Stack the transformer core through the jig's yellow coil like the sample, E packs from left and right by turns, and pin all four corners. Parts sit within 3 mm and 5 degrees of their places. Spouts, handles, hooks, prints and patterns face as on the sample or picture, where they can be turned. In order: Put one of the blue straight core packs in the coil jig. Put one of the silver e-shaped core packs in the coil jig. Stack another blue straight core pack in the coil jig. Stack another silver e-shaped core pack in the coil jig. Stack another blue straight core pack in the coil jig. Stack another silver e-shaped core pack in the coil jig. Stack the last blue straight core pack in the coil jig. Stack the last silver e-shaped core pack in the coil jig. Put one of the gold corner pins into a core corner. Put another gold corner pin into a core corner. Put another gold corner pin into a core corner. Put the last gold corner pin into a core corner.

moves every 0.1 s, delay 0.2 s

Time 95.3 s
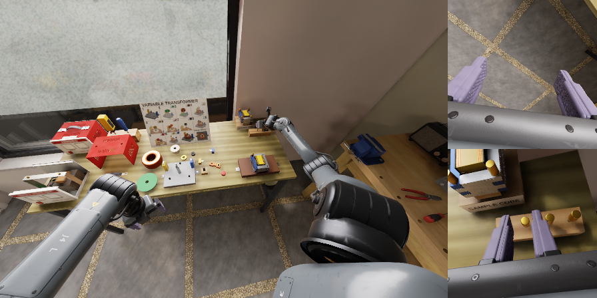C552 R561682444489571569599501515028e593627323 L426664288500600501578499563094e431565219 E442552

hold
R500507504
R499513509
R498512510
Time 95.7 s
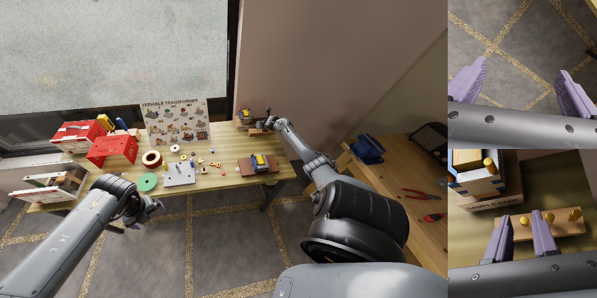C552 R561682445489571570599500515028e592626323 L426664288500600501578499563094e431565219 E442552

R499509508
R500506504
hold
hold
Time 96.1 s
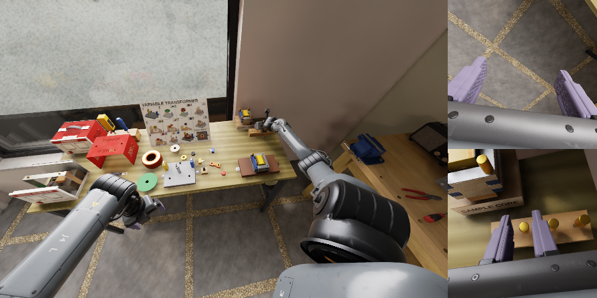C552 R561687449489571570599500515028e588625327 L426664288500600501578499563094e431565219 E442552

R500500500500500500472
hold
hold
R499499500
hold
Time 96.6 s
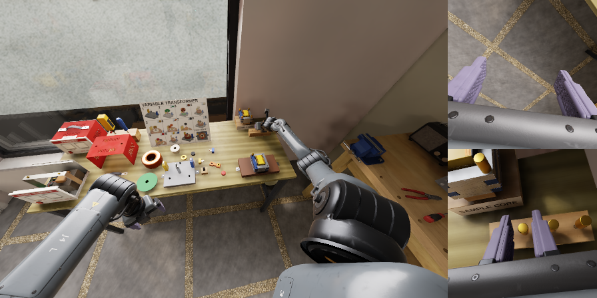C552 R561687449489571570599500515022e588625327 L426664288500600501578499563094e431565219 E442552

R500500500
hold
hold
R500488500
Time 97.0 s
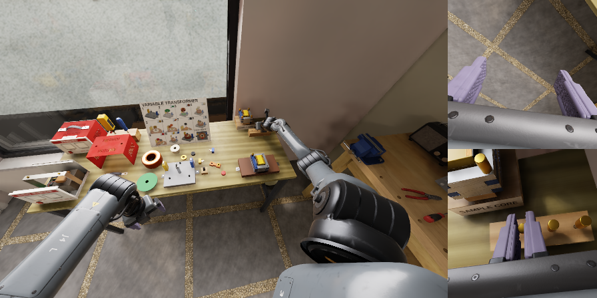C552 R561687449489571570599500515012e588625327 L426664288500600501578499563094e431565219 E442552

R500475499
R501467496e512497496
R500467490e514501491
R499477472e521509478
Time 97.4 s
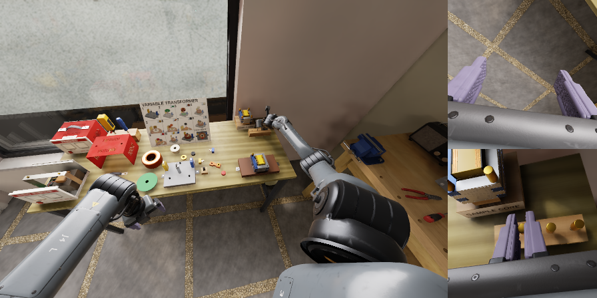C552 R561678448489571570599500515012e592624325 L426664288500600501578499563094e431565219 E442552

R499488454e525517465
R500494446e524518458
R500493446e520516458
R500492448e517514459
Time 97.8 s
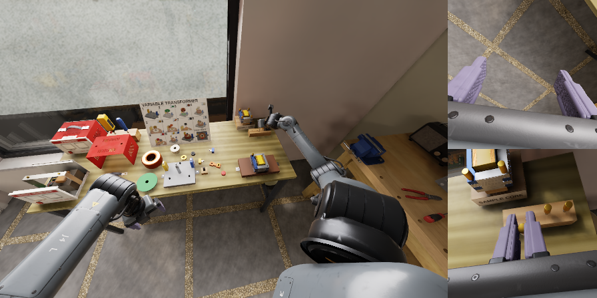C552 R561670430490571570599500515012e602630312 L427664288500600501578499563094e431565219 E442552

R499494448e514512459
R499496449e512510460
R499497450e510508460
R499499453e509506461
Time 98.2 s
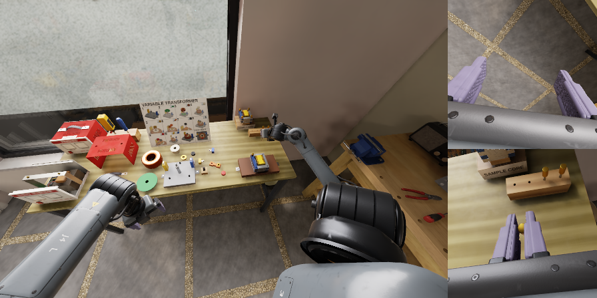C552 R561667407490571570599500515012e609635293 L426664288500600501578499563094e431565219 E442552

R499504458e508503463
R499510473
R499513487
R499508496
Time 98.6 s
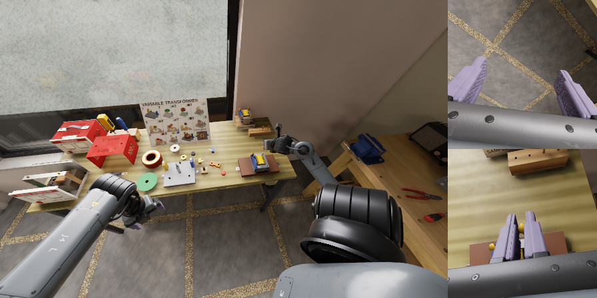C552 R561668390490571570599500515012e613637278 L426664288500600501578499563094e431565219 E442552

hold
hold
hold
R500501501
R500504501
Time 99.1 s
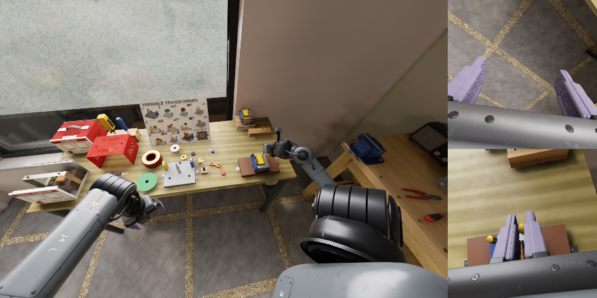C552 R561670389489571570599500515012e613637276 L426664288500600501578499563094e431565219 E442552

R500505500
R500505499
R500506500
R500506500
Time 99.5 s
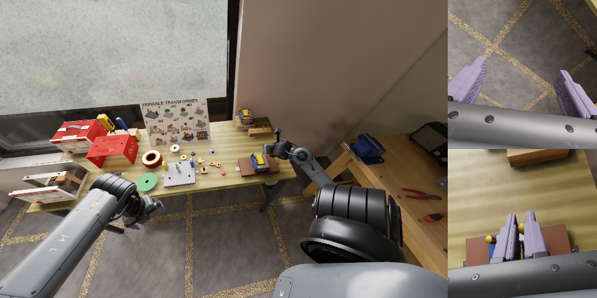C552 R561672389489571570599500515012e613636276 L426664288500600501578499563094e431565219 E442552

R500505500
R500505500
R500506500
R500505500
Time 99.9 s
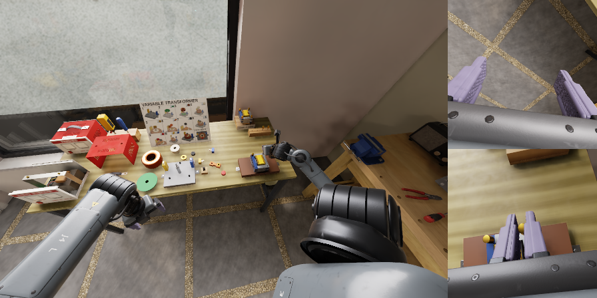C552 R560675389489571570599500515012e613636275 L426664288500600501578499563094e431565219 E442552

R500505500
R500506500
R500506500
R500505500
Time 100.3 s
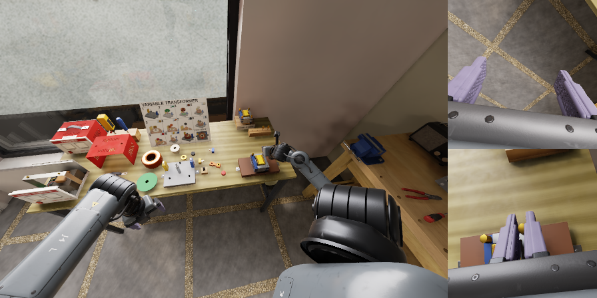C552 R561677389489571570599500515012e614636275 L426664288500600501578499563094e431565219 E442552

R500505500
R500506500
R500505500
R499505500
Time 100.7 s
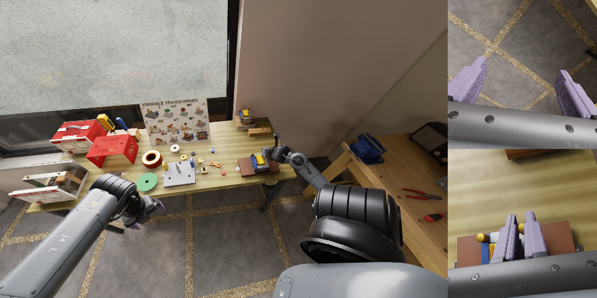C552 R561680389489571570599500515012e614636275 L426664288500600501578499563094e431565219 E442552

R499505500
R500506500e497502498
R500506500
R500506500
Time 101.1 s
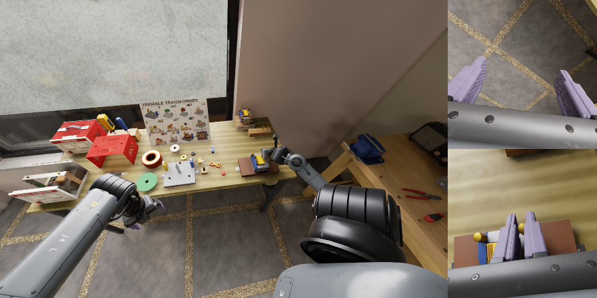C552 R561682389489571570599500515012e613637274 L426664288500600501578499563094e431565219 E442552

R500505500
R500504500500500500510
R500502500500500500509
hold
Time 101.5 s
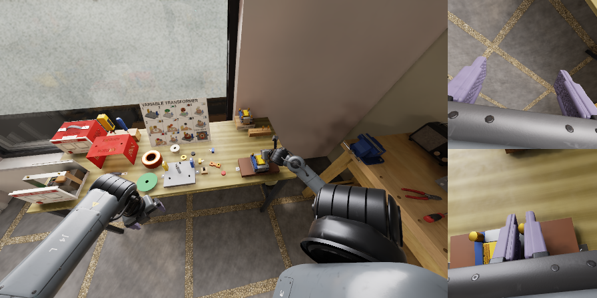C552 R561685389489571570599500515012e613637274 L426664288500600501578499563094e431565219 E442552

hold
hold
hold
hold
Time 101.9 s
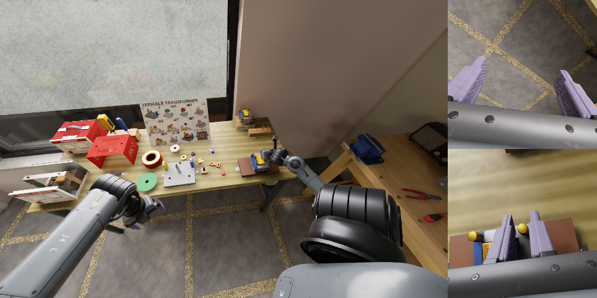C552 R561685389489571570599500515021e613637274 L426664288500600501578499563094e431565219 E442552

hold
R500491502500500500506
R501483507
R504486524
R508492541e490501534
R509494550e488500541
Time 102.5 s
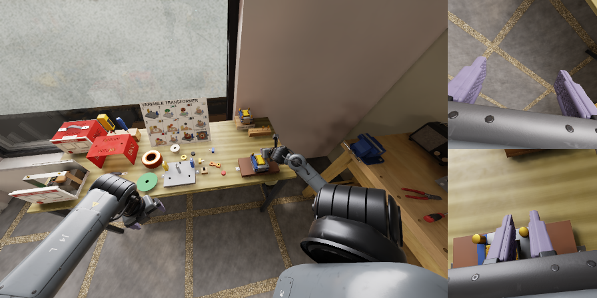C552 R561680391489571570599500515027e613636279 L426664288500600501578499563094e431565219 E442552

R509495552e488496543
R511496551e488492543
R510496551e487489543
R509497549e486487542
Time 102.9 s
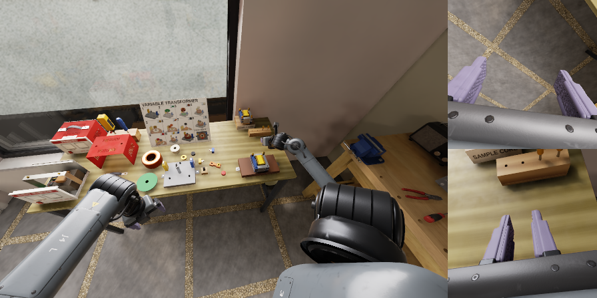C552 R565678414489571570599500515027e607635298 L426664288500600501578499563094e431565219 E442552

R509498547e485485540
R509501545e483483538
R508505540e482484535
R505510526
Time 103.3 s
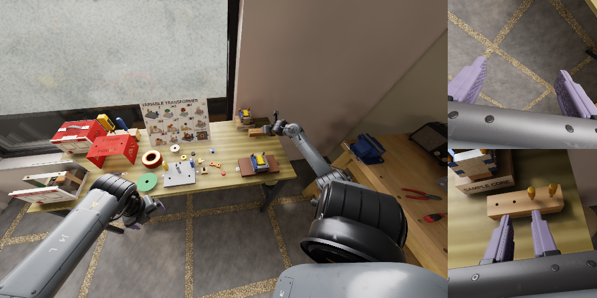C552 R569677436489571569599501515027e600628316 L426664288500600501578499563094e431565219 E442552

R502513511
R501510502
R500504499
hold
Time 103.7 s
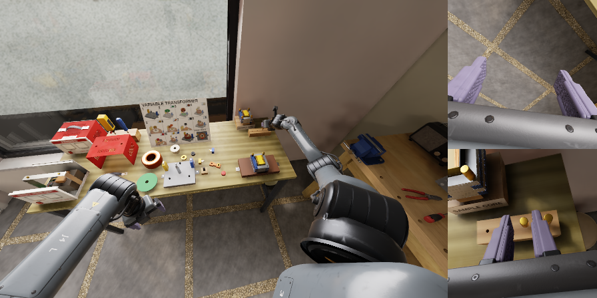C552 R571681445489571569599500515027e596625322 L426664288500600501578499563094e431565219 E442552

hold
R499507505
R497513510
R497512510
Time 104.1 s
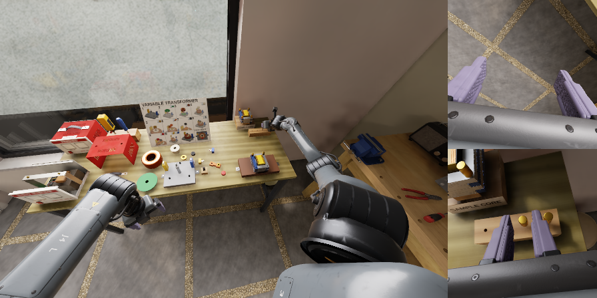C552 R571682446489571570599500515027e595625323 L426664288500600501578499563094e431565219 E442552

R498510508
hold
R500501501
hold
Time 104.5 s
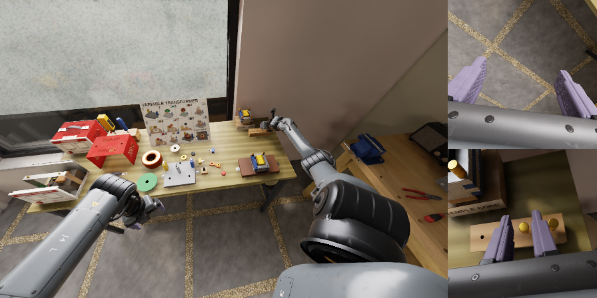C552 R570687450489571570599500515027e590624327 L426664288500600501578499563094e431565219 E442552

R500500500500500500473
R500500500
hold
hold
hold
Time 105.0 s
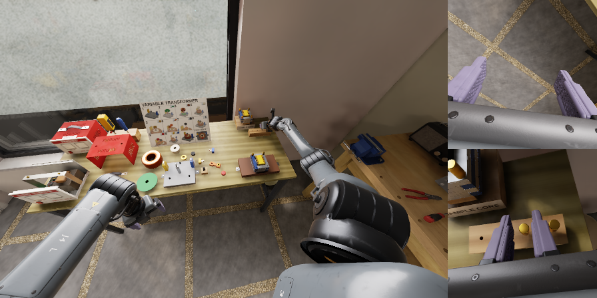C552 R570687450489571570599500515027e590624327 L426664288500600501578499563094e431565219 E442552

hold
hold
hold
R500489500
R500478500
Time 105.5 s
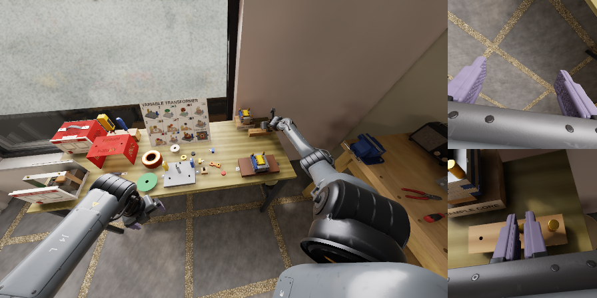C552 R570687450489571570599500515012e590624327 L426664288500600501578499563094e431565219 E442552

R500469500e510496497
R498466495e511499494
R493477478e516509481
R489490460e519518468
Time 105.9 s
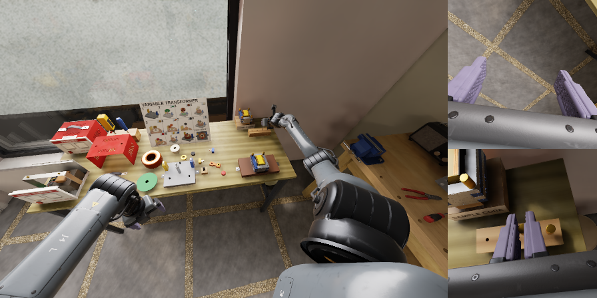C552 R570676449489571570599500515012e595623325 L426664288500600501578499563094e431565219 E442552

R487496451e518521462
R487496452e515519463
R487495453e512516464
R486495452e510514465
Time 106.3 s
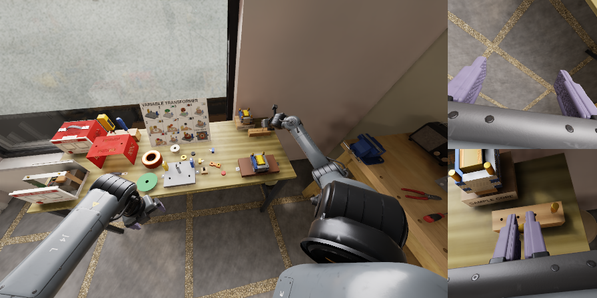C552 R565671432490571570599500515012e603631310 L426664288500600501578499563094e431565219 E442552

R485496452e508513466
R486496452e507511466
R486496452e506509466
R486496452e505507466
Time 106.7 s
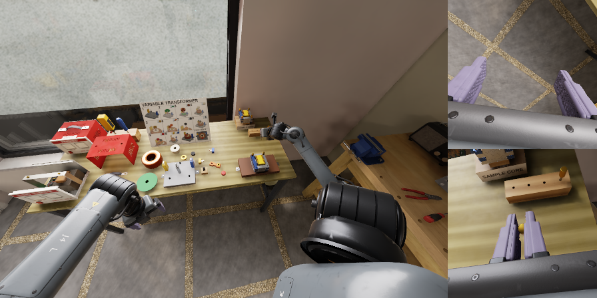C552 R560668411490571570599500515012e607636294 L426664288500600501578499563094e431565219 E442552

R485496452e504505466
R485496452e505503466
R486497453e506501467
R486498454e509496468
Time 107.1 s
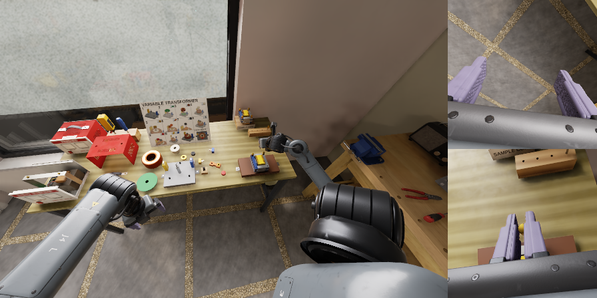C552 R554666389490571570599500515012e610639278 L426664288500600501578499563094e431565219 E442552

R487502457e515488471
R489506464
R494511478
R498513491
